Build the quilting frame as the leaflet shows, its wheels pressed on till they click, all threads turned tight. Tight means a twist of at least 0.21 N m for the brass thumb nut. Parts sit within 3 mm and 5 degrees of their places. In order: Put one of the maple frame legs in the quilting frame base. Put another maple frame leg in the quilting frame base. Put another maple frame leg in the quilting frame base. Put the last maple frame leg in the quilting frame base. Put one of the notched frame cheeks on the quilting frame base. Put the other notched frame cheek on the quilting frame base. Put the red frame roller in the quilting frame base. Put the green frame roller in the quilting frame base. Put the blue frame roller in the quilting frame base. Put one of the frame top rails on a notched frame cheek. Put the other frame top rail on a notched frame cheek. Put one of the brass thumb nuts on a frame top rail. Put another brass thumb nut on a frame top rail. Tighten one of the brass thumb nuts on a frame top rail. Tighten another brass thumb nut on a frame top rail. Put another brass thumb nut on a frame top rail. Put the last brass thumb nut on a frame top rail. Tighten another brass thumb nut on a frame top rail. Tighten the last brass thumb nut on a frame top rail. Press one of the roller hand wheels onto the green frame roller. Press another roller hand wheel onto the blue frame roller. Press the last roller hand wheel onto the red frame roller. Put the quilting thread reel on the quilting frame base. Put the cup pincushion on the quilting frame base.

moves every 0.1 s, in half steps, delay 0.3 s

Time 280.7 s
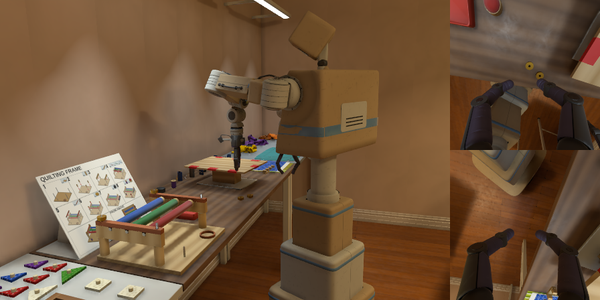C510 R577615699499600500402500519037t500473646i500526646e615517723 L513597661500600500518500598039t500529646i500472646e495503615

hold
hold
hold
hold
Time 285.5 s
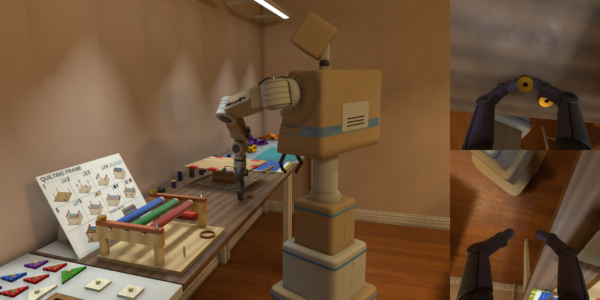C510 R579614700500600500402500521037t500473646i500526646e618517724 L514635663500600500522500598022t500520645i500482645e504530621

R554486556500518500500 L489458487500450500500
R566482572500524500500 L486466485498432501500
R576480583500526500500 L486472485498424501500
R582480587500526500500 L485474483500420500500
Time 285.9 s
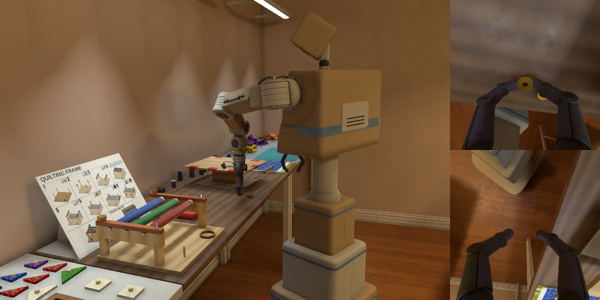C510 R584613705500600500403500526039t500472646i500528646e624516726 L513628662500600501515499599022t500520645i500482646e500525620

R583478589502528499500e589478501 L482474482500420500500
R579478586502528499500 L481474480500420500500
R578476589502528499500 L481474480500418500500
R579480586500528500500 L481478480500420500500
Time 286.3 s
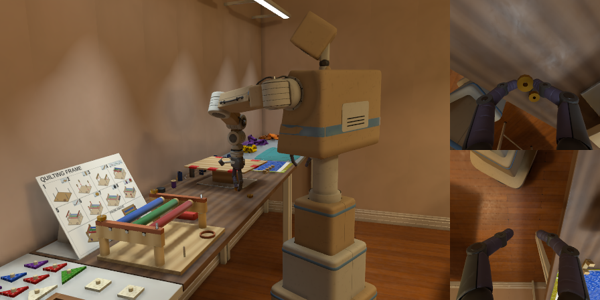C510 R599610722499600500409500543039t500472646i500528646e645513729 L510622660500600500463500593022t500520645i500482646e495524616

R579478586500528500500 L482476482499420498500e482488482
R578480582501526497500 L482474482500418500500e483480484
R567480574502522499500 L480472481500418500500e484476490
R551484555502518499500e504492498 L480474481500420500500e486478489
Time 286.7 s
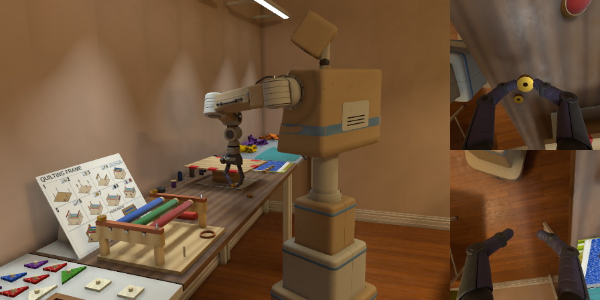C510 R615606741499600500420500560039t500472646i500528646e661510728 L506617656500600500418499557022t500520645i500482646e490524611

R539486539502514499500e498492501 L481476480500420500500e488470488
R519490520 L482474482500418500500e491468491
R508498503 L482476482499420498500e490476489
L480474481499418498500e489474487
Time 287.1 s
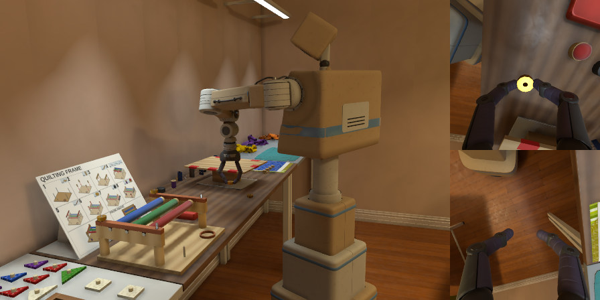C510 R630603757499600499431500572039t500472646i500528646e668510726 L503612653499600500400499503022t500520645i500482646e486520607

L481474480500420500500e489482486
L481474480500418500500e489478486
L482474482500420500500e489482486
L480474481500420500500e490474485
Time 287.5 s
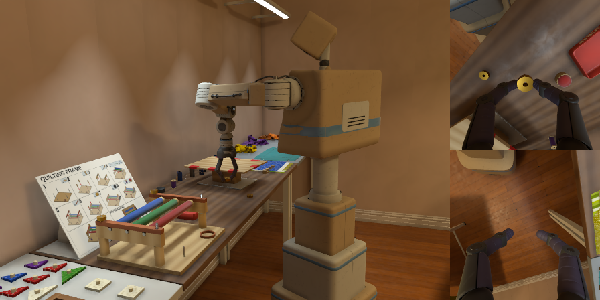C510 R632602760499600500433500574039t500472646i500528646e668509726 L499607650500600500415500447022t500520645i500482646e483514604

L482474482500418500500e489480483
L482474482500418500500e493484486
L482476482500420500500e493482486
L480474481500420500500e491480482
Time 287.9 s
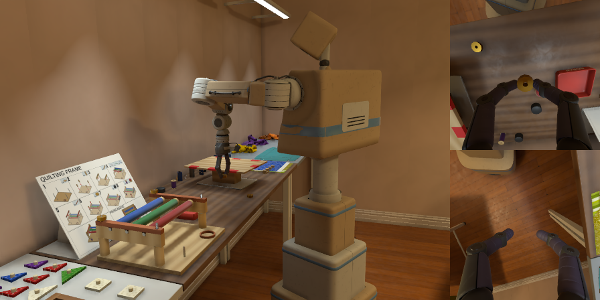C510 R632603760500600500433500574039t500472646i500528646e668509726 L495603646500600500458500409022t500520645i500482646e481509600

L481476480500418500500e495478485
L482476482500422500500e495482485
L483476484500430500500e496488487
L489482486500444500500
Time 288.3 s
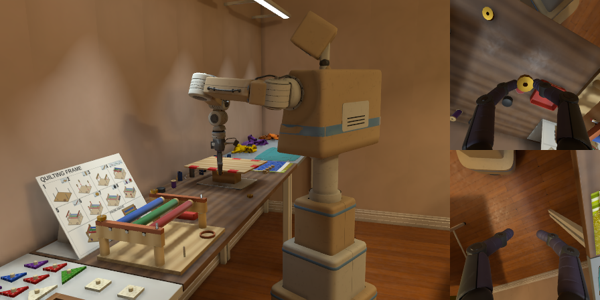C510 R632602760500600500433500574039t500472646i500528646e668509726 L491598643500600500515500401022t500520645i500482646e479505596

L492486488500462500500
L497492493500480500500
L498496496500492500500
hold
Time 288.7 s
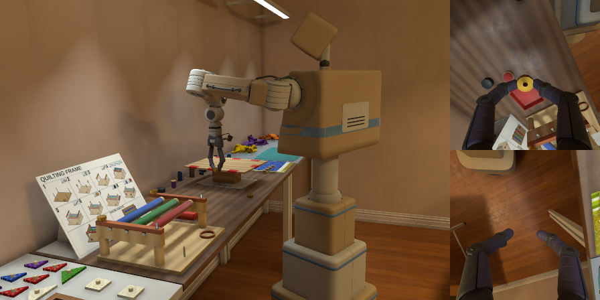C510 R632602760500600500433500574039t500472646i500528646e668510726 L487594640500600500561500421022t500520645i500482646e477502592

hold
hold
hold
L500498496
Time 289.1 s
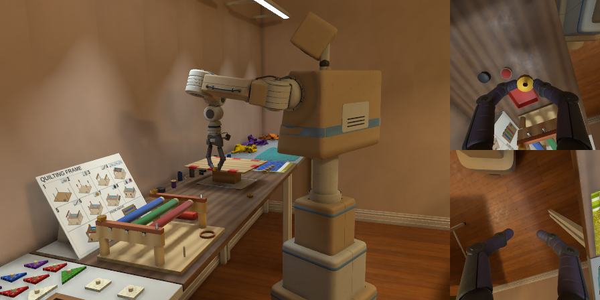C510 R632602760500600500433500574039t500472646i500528646e668509726 L487593640500600500568500427022t500520645i500482646e477503591

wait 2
L500498496
B498507504
R500494496 B494518512
B489531522
B484542530
B481551534
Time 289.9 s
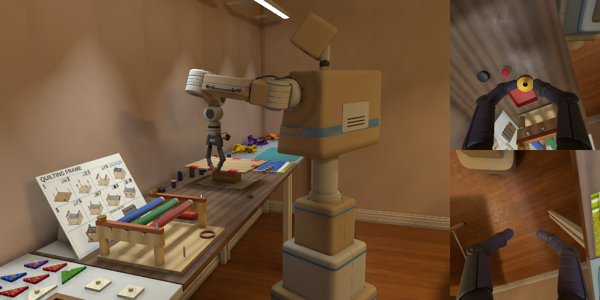C510 R630603759499600500433500574039t500472646i500528646e667509725 L486593638500600499568500427022t500520645i500482646e476503590

B480556537
B480556538
R503500501 B481552537
B482547533
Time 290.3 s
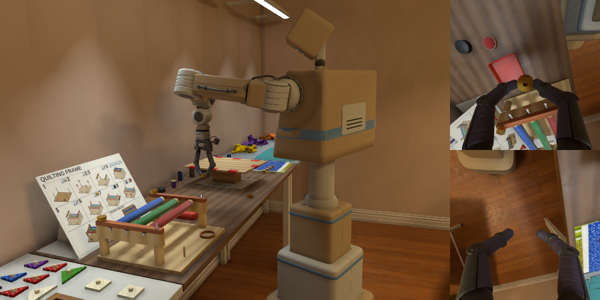C510 R608602743500600500426500568039t500472646i500528646e650509715 L474593609500600500575500433022t500520645i500482646e470503564

B487536525
B491525517
B496513509
B498510507
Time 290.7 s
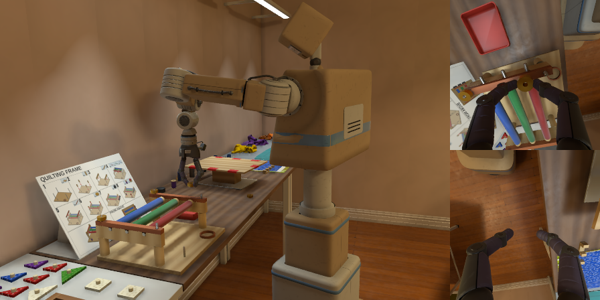C510 R584602723500600500420500560039t500472646i500528646e628509699 L465593577500600500581500441022t500520645i500482646e465503531

B498519513
B496533522
B494546530
L495500485 B493555536
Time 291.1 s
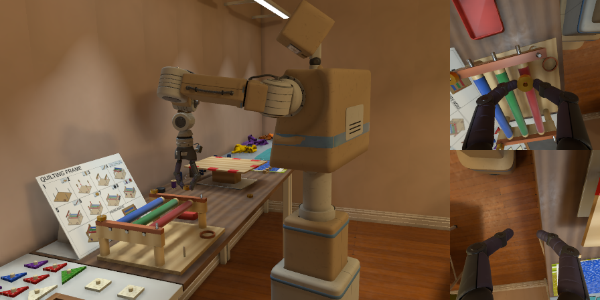C510 R577603718500600500418500557039t500472646i500528646e620510693 L462593569500600499583500444022t500520645i500482646e464503520

B492561540
B492561541
B492555537
B494547532
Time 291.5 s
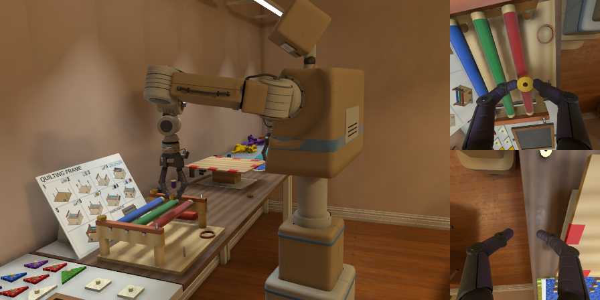C510 R553602698500600500413500550039t500472646i500528646e602509680 L453593538500600500588500452022t500520645i500482646e459503494

B495537525
B497522515
hold
hold
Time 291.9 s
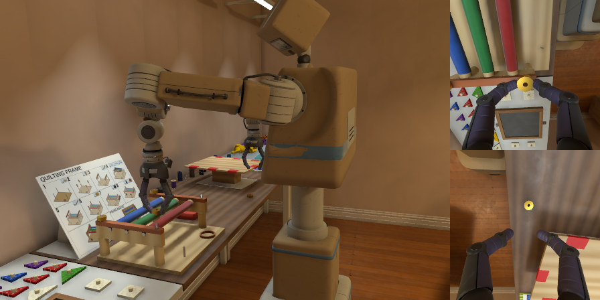C510 R529602675500600500409500540039t500472646i500528646e578509661 L446593506500600500592500461022t500520645i500482646e457503461

hold
hold
hold
R501512493500494500500
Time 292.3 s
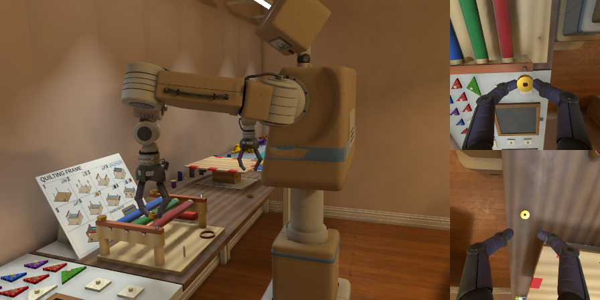C510 R526603671500600500408500539039t500472646i500528646e573510656 L445593501500600500593500462022t500520645i500482646e457503453

R500534496500488500500
R501560497500482500500
R501574497502478499500
R502578495503476501500
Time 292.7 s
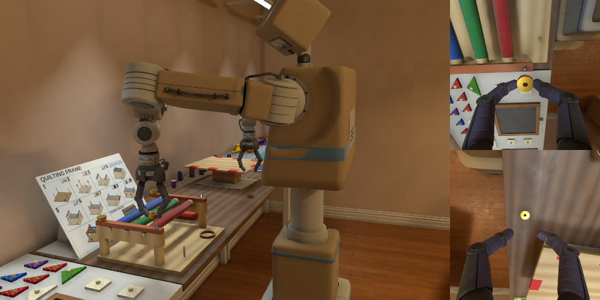C510 R526605671500600500407500536039t500472646i500528646e573510656 L445593501500600500593500462022t500520645i500482646e457503453

R501572493501476502500
R499554494501482502500
R500536496501488502500
R501516497
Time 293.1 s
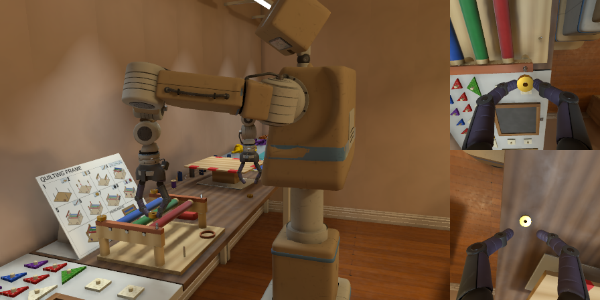C510 R526620671500600500402500522039t500472646i500528646e568517655 L445593501500600500593500462022t500520645i500482646e457503453

R503502496500498500500
hold
R501496497
R502498499
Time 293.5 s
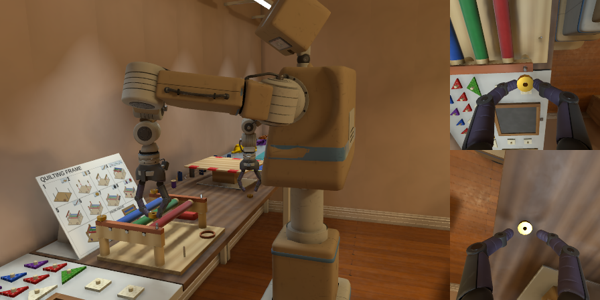C510 R526627670500600500401500514039t500472646i500528646e565521654 L445593501500600500593500462022t500520645i500482646e457503453

R502512499500508500500
R501526502500516500500
R500530500
R502526499 Lt500479491i500528487
R503516496
R503504496503502501500
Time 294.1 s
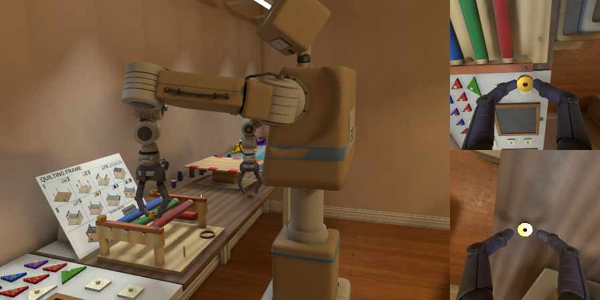C510 R526631671500600500402500519039t500472646i500528646e564524653 L445593501500600500593500462022t500520645i500482646e457503453

hold
R501494497500500500500
hold
hold
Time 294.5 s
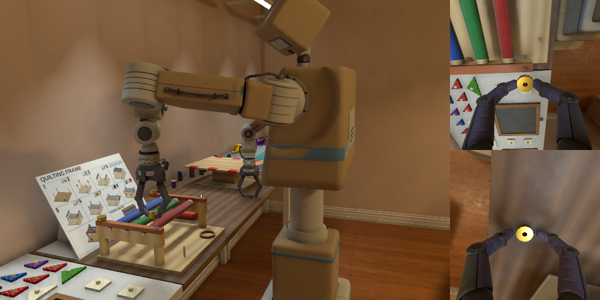C510 R526635671500600500402500521039t500472646i500528646e562527653 L445593501500600500593500462022t500520645i500482646e457503453

Rt500504500i500495500
hold
Rt500504500
Rt500504500i500496500
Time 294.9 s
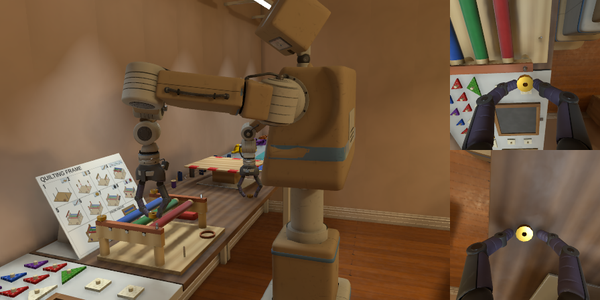C510 R525635671500600500402500521039t500472646i500528646e562526653 L445593501500600500593500462022t500520645i500482646e457503453

Rt500504500i500496500
Rt500504500i500496500
Rt500501500i500496500
Rt500503499i500494498
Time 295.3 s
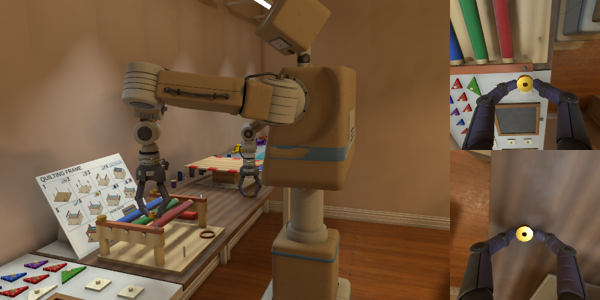C510 R526635671500600500402500521029t500477646i500522646e562526653 L445593501500600500593500462022t500520645i500482646e457503453

Rt500511496i500482493
Rt500520492i500472487
Rt500521491i500471486
R503496496t500521491
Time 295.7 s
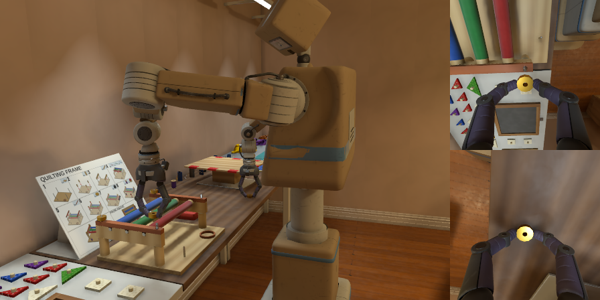C510 R525635671500600500402500521025t500478646i500520646e562526653 L445593501500600500593500462022t500520645i500482646e457503453

Ri500471486
hold
hold
R498474492 L502508495
R495454485500494500500 L501518493
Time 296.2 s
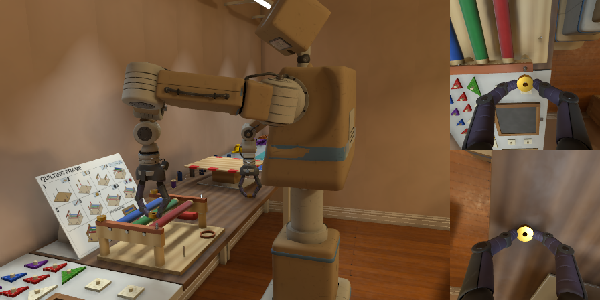C510 R526635671500600500402500521022t500480645i500519646e562526653 L445593501500600500593500462022t500520645i500482646e457503453

R490454476500468500500 L501514493
R487466469500442500500 L503504496
R481474460500426500500
R480478454500420500500
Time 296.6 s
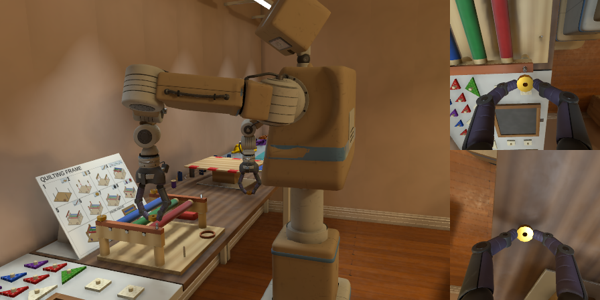C510 R525629669500600500402500517022t500480645i500519646e564524654 L445596500500600500593500462022t500520645i500482646e457504453

R478478451500420500500
R478478451502420499500
R476478450500420500500
R476478450500420500500
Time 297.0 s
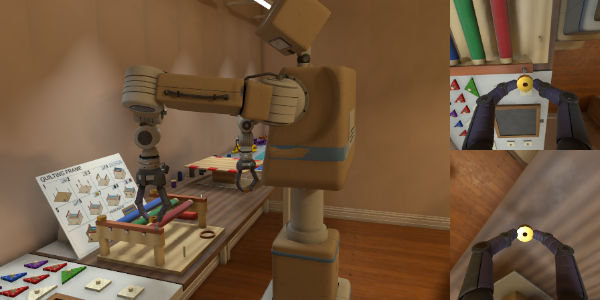C510 R521625661500600500407500464022t500480645i500519646e563520654 L445596500500600500593500462022t500520645i500482646e456505453

R477478449499418498500e473496491
R477480449499418498500e471500490
R477480449500418500500
R478478451500420500500
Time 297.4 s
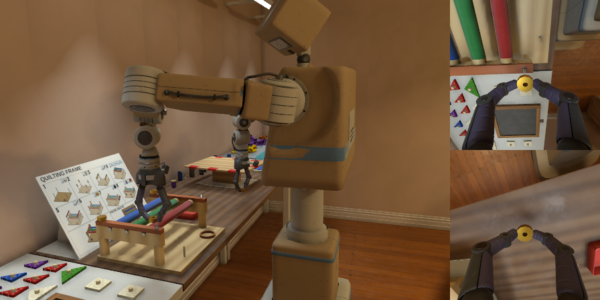C510 R516621651500600501442500419022t500480645i500519646e559516653 L445596500500600500593500462022t500520645i500482646e456504453

R477478449500418500500
R476478451500420500500
R477478449500418500500
R478478451500418500500
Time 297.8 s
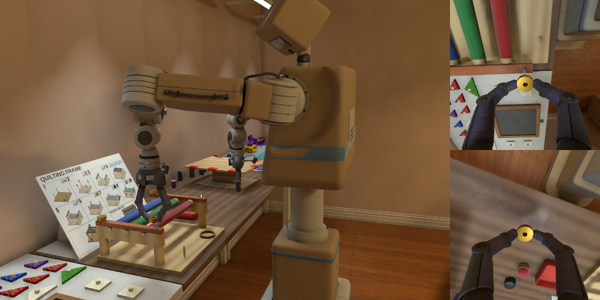C510 R511617641500600500496500400022t500480645i500519646e554515651 L445596500500600500593500462022t500520645i500482646e456504453

R477478449499418498500
R476478451500418500500
R476480451500418500500
R478480451500418500500
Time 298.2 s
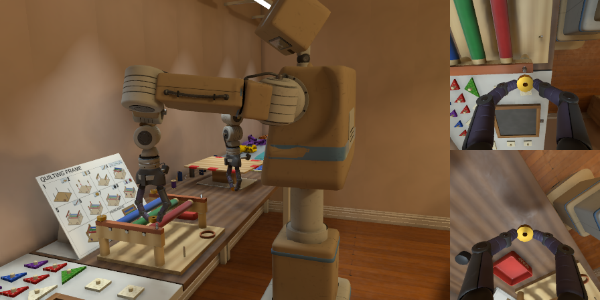C510 R506613631500600501553501415022t500480645i500519646e547511648 L445596500500600500593500462022t500520645i500482646e456504453

R477478449500418500500
R477478449498418501500
R476478451498420501500
R476478451500418500500
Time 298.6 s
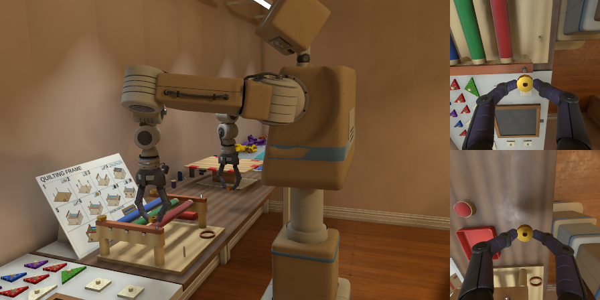C510 R501610621500600501591500459022t500480645i500519646e540508643 L445596500500600500593500462022t500520645i500482646e456504453

R479480452500420500500
R479480452500420500500
R478478451500420500500
R478478451500418500500
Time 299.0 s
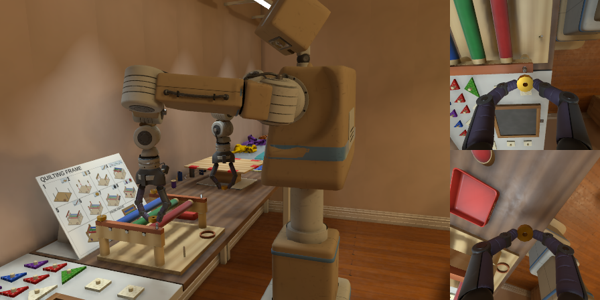C510 R495606611500600500599500517022t500480645i500519646e533504636 L445596500500600500593500462022t500520645i500482646e456504453

R477480453500420500500
R479480452500420500500
R479478452500418500500e476488460
R479478452498418501500e477490458
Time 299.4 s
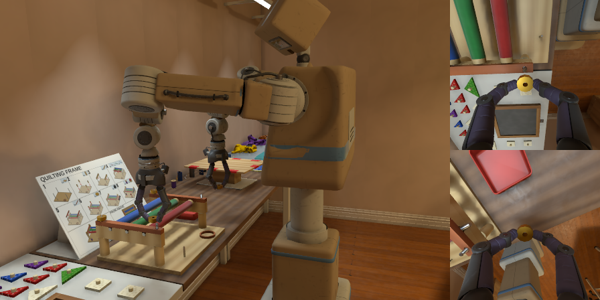C510 R490602601500600500573500568022t500480645i500519646e526500628 L445596500500600500593500462022t500520645i500482646e456504453

R479480452498420501500e477486453
R477480453500420500500e478482451
R479482457500418500500e478488451
R481482460500420500500
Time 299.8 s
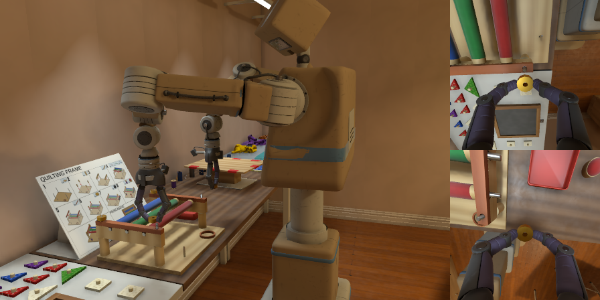C510 R485598591500600500523500597022t500480645i500519646e521497620 L445596500500600500593500462022t500520645i500482646e456505453

R482482458498426501500
R481486456498432501500
R487500469500452500500
R494512483500472500500
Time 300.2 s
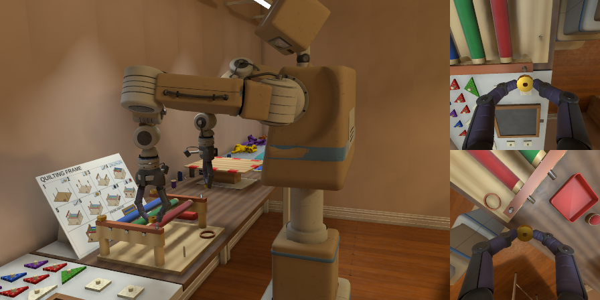C510 R480595582500600500466500594022t500480645i500519646e518493610 L445596500500600500593500462022t500520645i500482646e456504453

R499510494500488500500
R502502499499496503500
hold
hold
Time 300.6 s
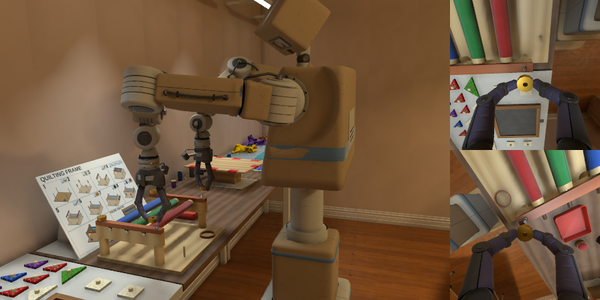C510 R478596576500600500439500579022t500480645i500519646e515492602 L445596500500600500593500462022t500520645i500482646e456504453

hold
hold
R504498503
R503498505 L504496503
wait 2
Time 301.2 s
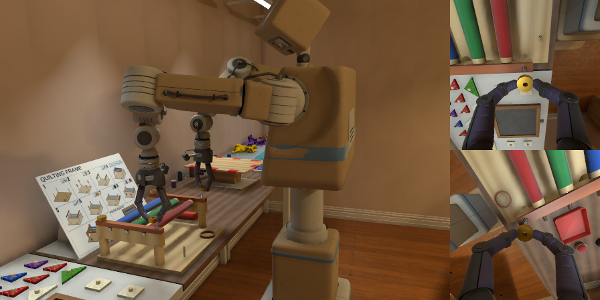C510 R478596576499600500438500579022t500480645i500519646e515493602 L445596500500600500593500462022t500520645i500482646e456504453

hold
R497500493502500499500 L508500512
R489504487 L512504521
R490506489 L511506523
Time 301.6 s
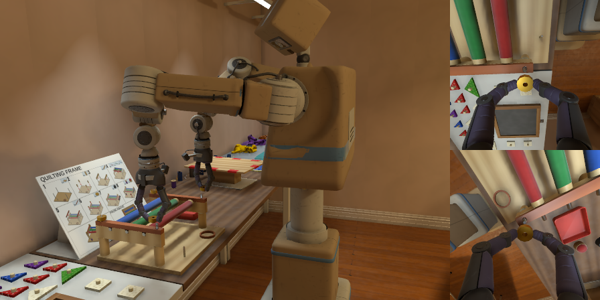C510 R477596576499600500438500579022t500480645i500519646e515493603 L445596500500600500593500462022t500520645i500482646e456504453

R496506495 L509504518
R500504500 L507504510
R504504500 L506506504
R504506500 L504506500
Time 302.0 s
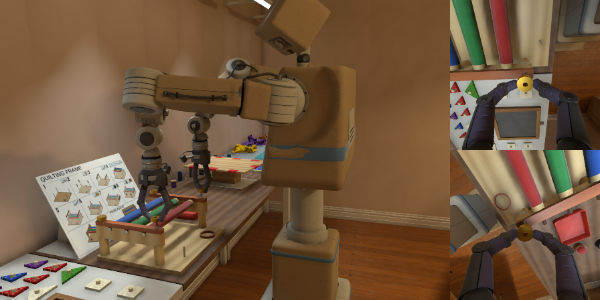C510 R476597574500600501438499579022t500480645i500519646e514494599 L446597503500600500593500462022t500520645i500482646e456505456

R504506500 L502506499
R503504501
L501504497500500500500
hold
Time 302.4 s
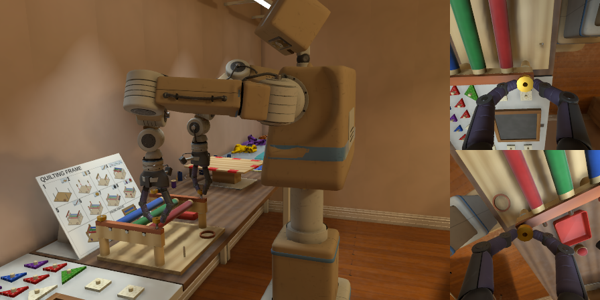C510 R475599574500600501438499579022t500480645i500519646e513496599 L447599505500600500593500462022t500520645i500482646e456506457

hold
L503496496
L503488496
L501486493
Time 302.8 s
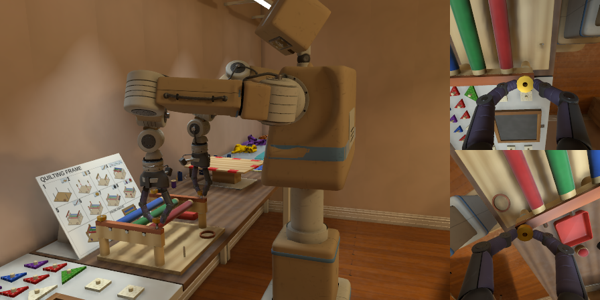C510 R475600574500600501438499579022t500480645i500519646e513496599 L447599505500600500593500462022t500520645i500482646e456507457

L499484489
L498486481
L496488478
L498492486
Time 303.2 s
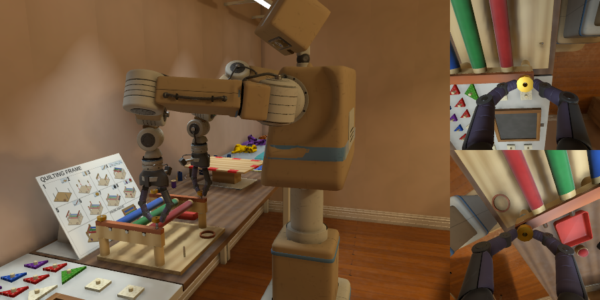C510 R475600574500600501438499579022t500480645i500519646e513496599 L446598504500600500593500462022t500520645i500481646e456506457

hold
hold
hold
L507500510
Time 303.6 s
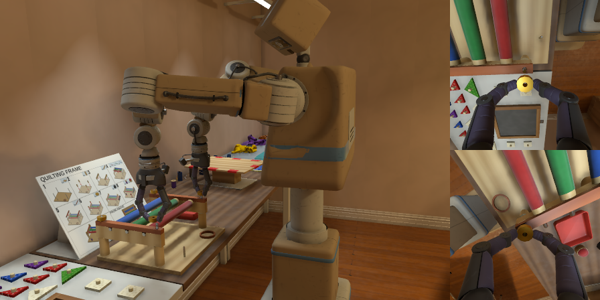C510 R475600574500600501438499579022t500480645i500519646e513496599 L445596500500600500593500462022t500520645i500481646e456505453

L510504520
L511506523
L511506519
L507506510
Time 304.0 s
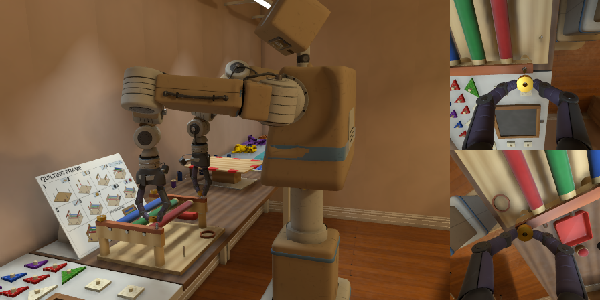C510 R475600574500600501438499579022t500480645i500519646e513496599 L445596501500600500593500462022t500520645i500481646e456505453

L504506503
L503506501
L504506500
hold
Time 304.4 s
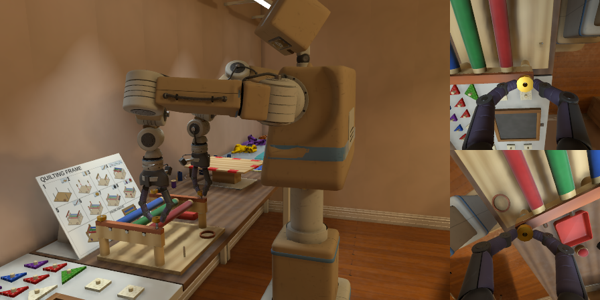C510 R475600574500600501438499579022t500480645i500519646e513496599 L447598505500600500593500462022t500520645i500481646e456507457

hold
hold
R503500501t500522490i500469486 L503500501t500478490i500530486
R503504501 L503504501
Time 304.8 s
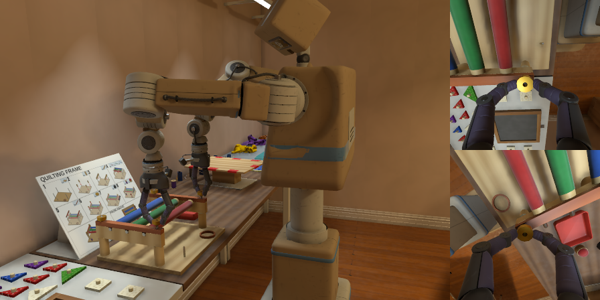C510 R475600574500600501438499579022t500480645i500519646e513496599 L447600505500600500593500462022t500520645i500481646e456508457

R503506501 L503506501
R504506503500508500500 L504506503500508500500
R504502503500546500500t500522490i500468484 L504502503500546500500e502490513
R504500503500588500500 L504500503500590500500
R504500503498612501500 L504500503500614500500
